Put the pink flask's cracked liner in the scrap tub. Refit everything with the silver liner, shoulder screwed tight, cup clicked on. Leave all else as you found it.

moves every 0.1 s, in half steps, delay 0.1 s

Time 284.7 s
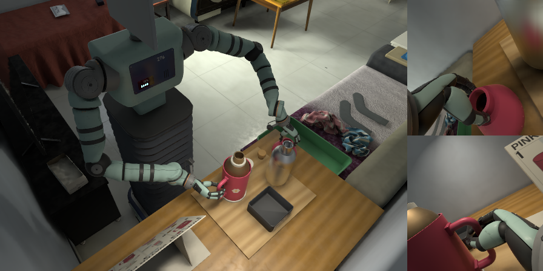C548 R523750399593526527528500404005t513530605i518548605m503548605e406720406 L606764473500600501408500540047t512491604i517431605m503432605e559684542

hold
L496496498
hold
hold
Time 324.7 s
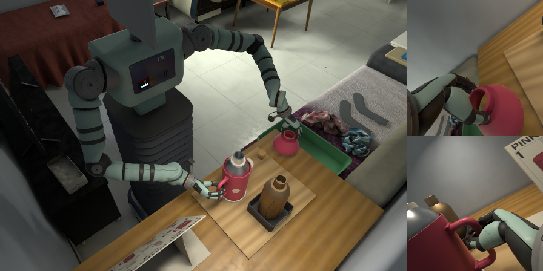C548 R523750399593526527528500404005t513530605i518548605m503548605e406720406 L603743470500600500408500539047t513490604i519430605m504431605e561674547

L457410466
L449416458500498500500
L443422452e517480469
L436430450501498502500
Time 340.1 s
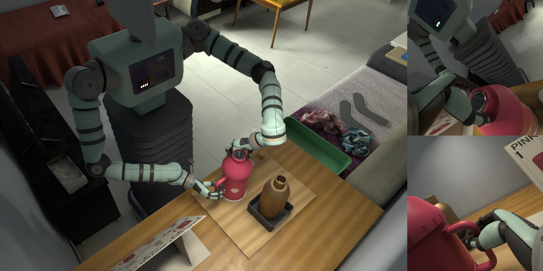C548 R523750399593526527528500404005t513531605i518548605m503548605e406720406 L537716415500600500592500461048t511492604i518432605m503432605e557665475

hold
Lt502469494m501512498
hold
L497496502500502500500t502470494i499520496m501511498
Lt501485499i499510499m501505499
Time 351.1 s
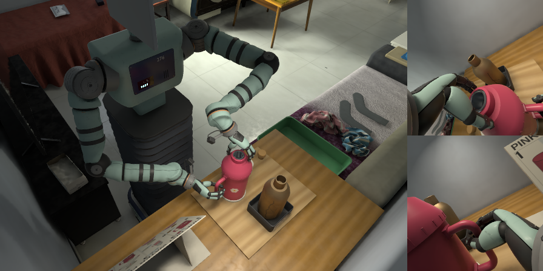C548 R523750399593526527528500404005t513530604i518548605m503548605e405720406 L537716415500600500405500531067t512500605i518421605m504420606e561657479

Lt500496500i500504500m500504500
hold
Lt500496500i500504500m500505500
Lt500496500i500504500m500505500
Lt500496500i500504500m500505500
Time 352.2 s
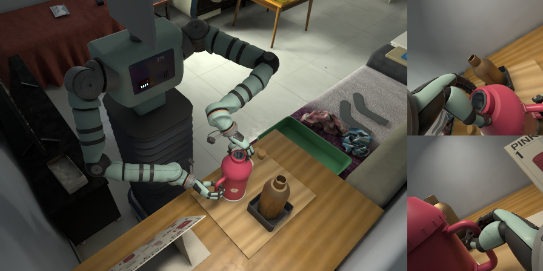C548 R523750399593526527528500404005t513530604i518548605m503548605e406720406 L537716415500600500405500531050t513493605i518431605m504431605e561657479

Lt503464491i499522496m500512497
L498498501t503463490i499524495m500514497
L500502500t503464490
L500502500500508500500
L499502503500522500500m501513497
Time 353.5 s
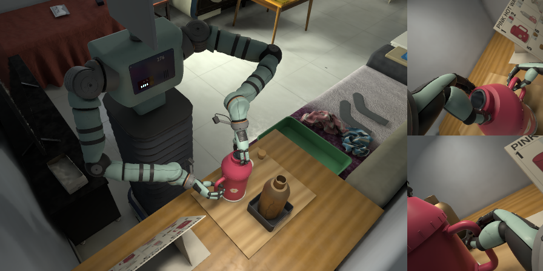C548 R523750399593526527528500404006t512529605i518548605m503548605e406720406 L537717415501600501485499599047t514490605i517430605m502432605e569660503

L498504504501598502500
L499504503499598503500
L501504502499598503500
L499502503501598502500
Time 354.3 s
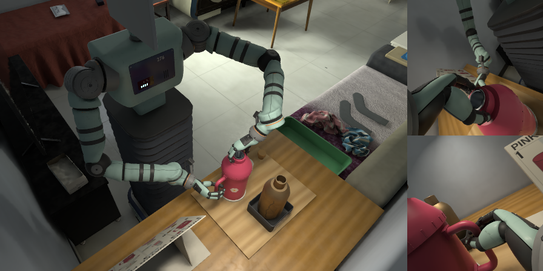C548 R523750399593526527528500404006t513530604i518548605m503548605e406720406 L537717415500600500596500530047t513491605i517430605m502432605e565665490

Rt499503500 L499502503502536499500
L499502503502528499500t496465490m502513497
L499502503500526500500
Rt500505499 L501502504500526500500
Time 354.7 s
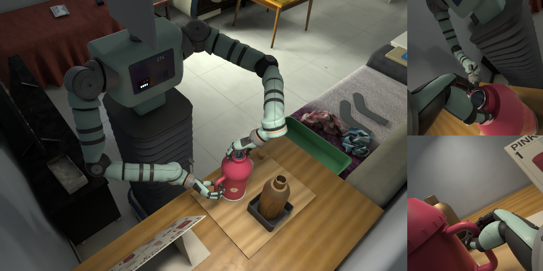C548 R522750400593526527528500404007t513528605i518548605m503548605e406720406 L537717415500600500600500505047t516491605i516430605m502432605e563665484

L501502504502526499500
Rt500506498 L499502503502526499500t493465490
L498502504500526500500
Rt500506498 L501502504500528500500t491465490
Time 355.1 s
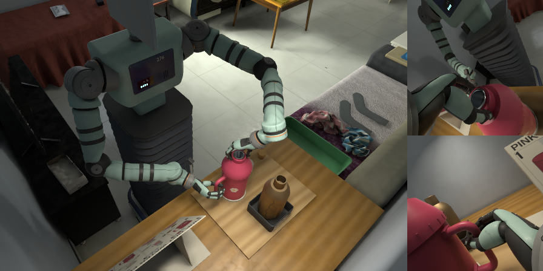C548 R523750400593526527527500404007t513529605i518548605m503548605e406720406 L537717415500600500599500489047t517491605i515430605m502433605e561665480

Rt500507498 L501502504500524500500
Lt490464490i502526495m503513497
Lt489464489
Rt500507499
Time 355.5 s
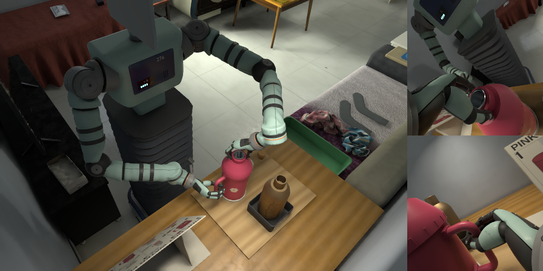C548 R523750400593526527527500404006t513529604i518548605m503548605e406720406 L537717415500600500598500479047t517491605i515430605m502432605e560664478

hold
L499502506500498500500t489464489
Rt500508498 L498502504500486500500
L499500503500480500500
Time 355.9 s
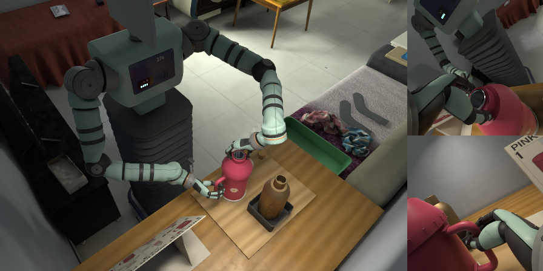C548 R523750400593526527527500404006t513529605i518548605m503548605e406720406 L537717415500600500599500483047t514491605i516431605m502432605e561665480

L501500504500480500500e510496518
L499500506502486499500t494464490i501524495
hold
L498500504500502500500
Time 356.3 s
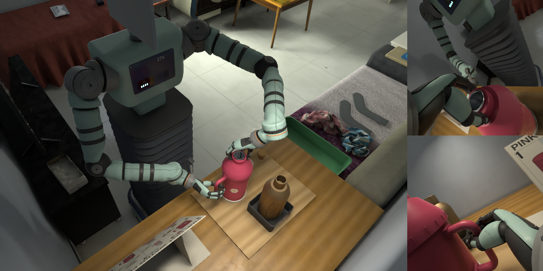C548 R523750400593526527527500404004t513532604i518548605m503548605e406720406 L537717415500600500600500498047t507491604i518432605m503431605e562664483

Lt499465490i500523495
Rt500505499
L498498501500500500500t501464491
Rt500504499
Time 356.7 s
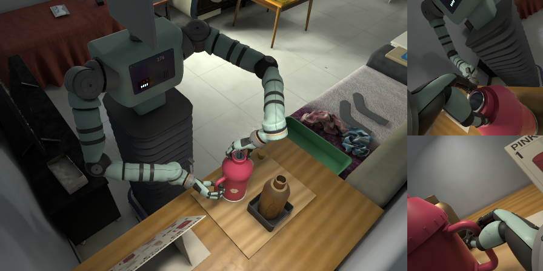C548 R523750400593526527527500404004t513532604i518548605m503548605e406720406 L537717415500600500600500499047t507491604i518432605m503432605e562664483

hold
Lt502464491
L498498501500500500500
Lt503464491
Rt500503499
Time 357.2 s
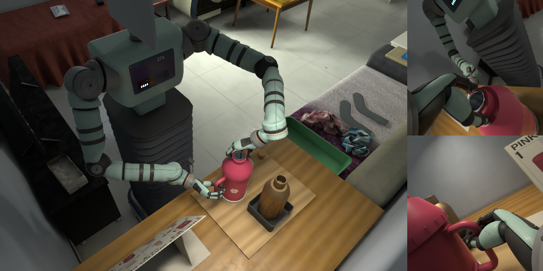C548 R523750400593526527527500404004t513532604i518548605m503548605e406720406 L537717415499600500600501502047t507491604i519432605m504432605e562664483

Lt504464491
Lt503474495i499516497m500510498
Rt500502499 L499498506499506498500t500492500i499505500m500503500
L497498507501510497500t499500500i500499500m500499500
Lt499501500i501499500m500499500
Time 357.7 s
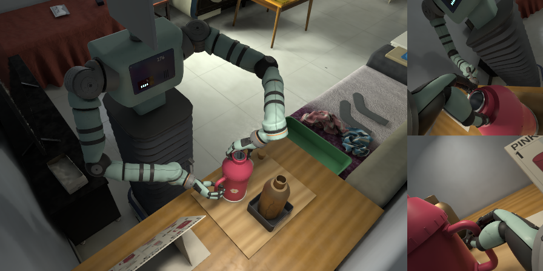C548 R523750399593526527528500404004t513531604i518548605m503548605e406720406 L537717415500600500600500498050t508493604i518431606m504431606e562664483

Lt499501500i501498500m501498500
Rt500501500 Lt500501500i500498500m501498500
Lt501506500i500494500m500494500
Lt503508500i499491500m500490500
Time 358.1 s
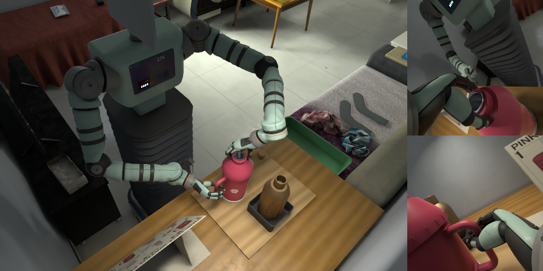C548 R523750399593526527528500404004t513532604i518548605m503548605e406720406 L537717415500600500600500497056t507496604i519427606m504427606e562664483

Lt504505500i499494500m499493500
Rt499500500 Lm499498500
Lt503499500
hold
L498496501
Rt500499500
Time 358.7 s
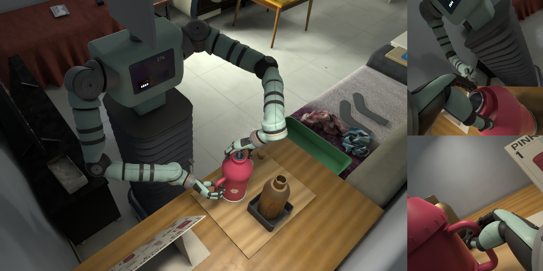C548 R523750399593526527528500404004t512531604i518548605m503548605e406720406 L537717415500600500600500497066t512500604i518422606m503421606e562664483

L498494501500498500500
L497494502500486500500
L497496502500472500500
L499496503500456500500
L499496503500442500500
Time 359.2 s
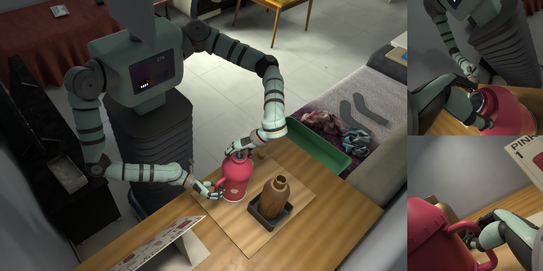C548 R523750399593526527528500404006t512530604i518548605m503548605e406720406 L537717415500600501599500513066t513500604i518422606m503421606e564664488

L497496502499430498500
L497496502499422498500
L499496503498418501500
L498496501498420501500e514464541
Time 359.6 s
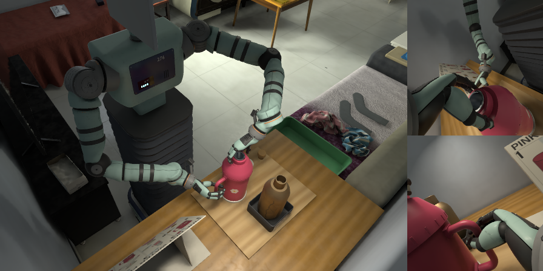C548 R523750399593526527528500404005t512530604i518548605m503548605e405720406 L537716415501600501577498563066t513500604i518422606m503421606e569661500

L497496502498428501500
L496494501497438499500
L497494499499454498500
L498492501500468500500
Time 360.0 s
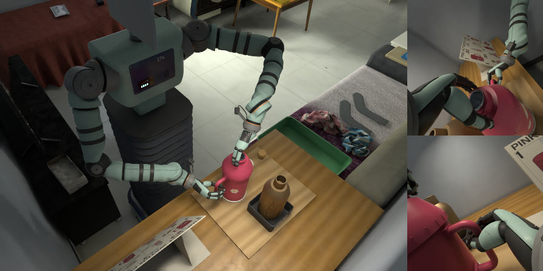C548 R523750399593526527528500404005t512530604i518548605m503548605e406720406 L537716415500600500536500593066t513500604i518422606m503421606e570654503

L498482501499478503500
L498466501498482504500
L499446503496478505500
L501434504495472506500
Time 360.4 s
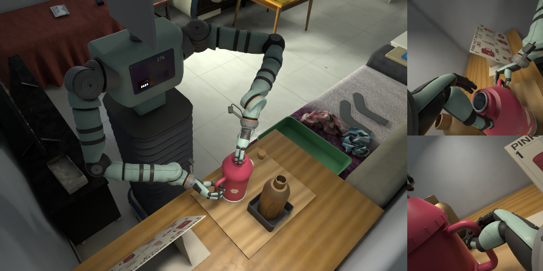C548 R523750399593526527528500404005t512530604i518548605m503548605e406720406 L537711415498600499519501598066t513500604i518422606m503421606e570650506

L501438509494468509500
L507454514494466509500
L516476523494466509500
L522500531494466509500
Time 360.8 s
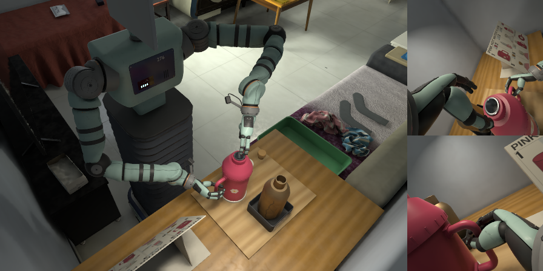C548 R523750399593526527528500404005t512530604i518548605m503548605e406720406 L539699417493599493493507600066t513500604i518422606m503421606e571646512

L526524538494464509500
L531542544494464509500
L535552547493466507500
L536558548494466509500
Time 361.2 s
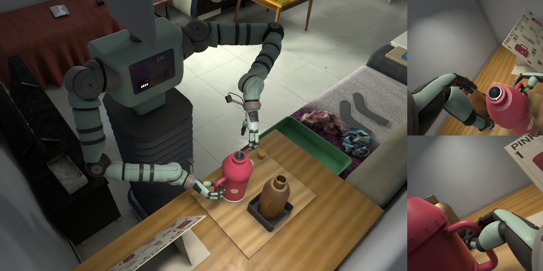C548 R523750399593526527528500404005t512530604i518548605m503548605e406720406 L546706426489598485466510593066t513500604i518422606m503421606e571651523

L534558549494466509500
L534558549493464507500
L534558549496464508500
L533556548496466508500
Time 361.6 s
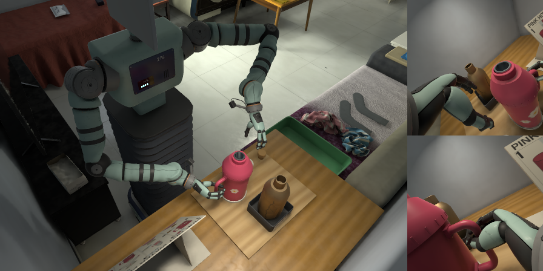C548 R523750399593526527528500404005t512530604i518548605m503548605e406720406 L554720437487596477441511580066t513500604i518422606m503421606e569659534

L533556548493466507500
L536558548493464507500
L534558549494464509500
L533556548494466509500
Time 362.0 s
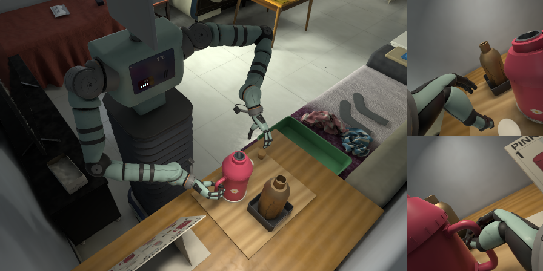C548 R523750399593526527528500404005t512530604i518548605m503548605e406720406 L563733447487594469421509561066t513500604i518421606m503421606e565666543

L533556548495466506500
L533558548495464506500e485530520
L531558544494464509500
L527560539494464509500
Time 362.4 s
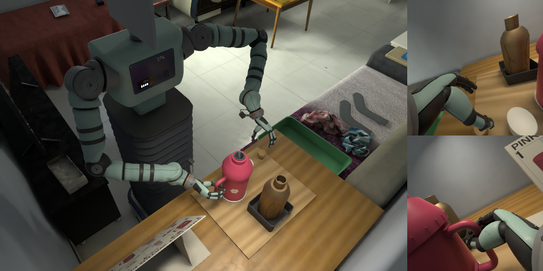C548 R523750399593526527528500404005t512530604i518548605m503548605e406720406 L571747458490592461407506537066t513500604i518421606m503421606e561673548

L519562528495466506500
L510558518496470505500
L501544509496478505500
L498528501497486502500
